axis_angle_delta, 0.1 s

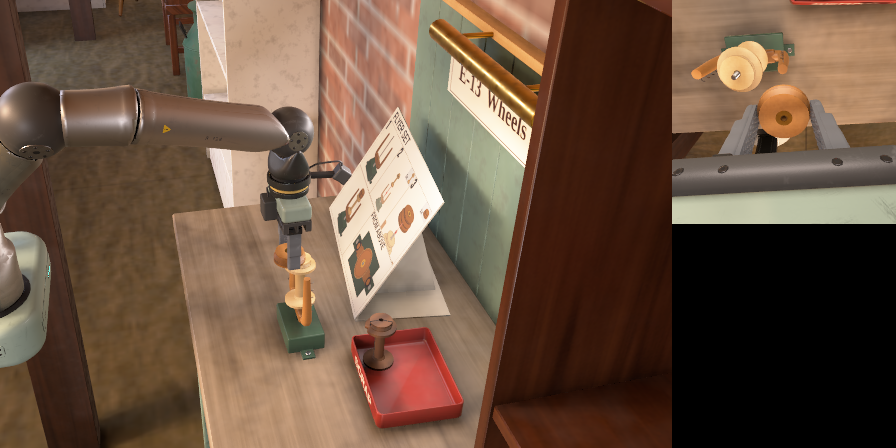R 567 -165 227, 0 0 -100, 3 -100 0, 51. Camera 349 -1200 957, 23 81 -54, 97 -26 3

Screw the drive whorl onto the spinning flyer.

position: 2.2 3.7 -0.1; rotation: 0.00 0.00 1.00 6.5; gripper: 4.0
